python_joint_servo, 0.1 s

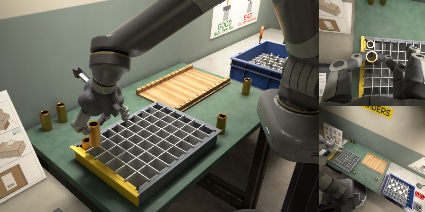R joints -46 33 -32 99 -24 50 141, 661 112 1011, 30 -34 -89, -61 -79 10, 27, tips 0 -27 175, 30 100 175, 0 23 177, -30 95 177. Torso joints 768. Base. Camera 433 822 1501, 5 -86 -51, -100 -7 2
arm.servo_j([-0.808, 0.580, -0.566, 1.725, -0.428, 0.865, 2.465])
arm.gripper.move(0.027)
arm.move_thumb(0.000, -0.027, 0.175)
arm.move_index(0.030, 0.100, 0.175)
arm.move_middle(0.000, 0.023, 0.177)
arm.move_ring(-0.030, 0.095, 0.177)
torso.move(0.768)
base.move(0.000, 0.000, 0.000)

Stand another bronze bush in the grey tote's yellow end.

arm.servo_j([-0.797, 0.595, -0.556, 1.725, -0.413, 0.856, 2.461])
arm.gripper.move(0.012)
arm.move_thumb(0.000, -0.004, 0.167)
arm.move_index(0.030, 0.099, 0.175)
arm.move_middle(0.000, -0.011, 0.162)
